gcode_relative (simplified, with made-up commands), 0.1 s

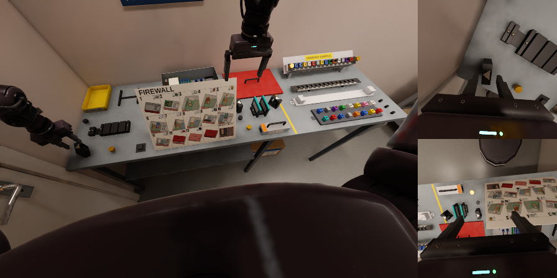R 536 -201 340, 0 0 -100, 0 100 0, 110. L 516 547 89, 0 0 -100, 40 -92 0, 41. Base. Camera 122 -9 667, 48 -8 -87, -17 -99 0

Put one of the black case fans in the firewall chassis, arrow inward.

T2 G91 G1 X-0.8 Y0.4 Z-7.1
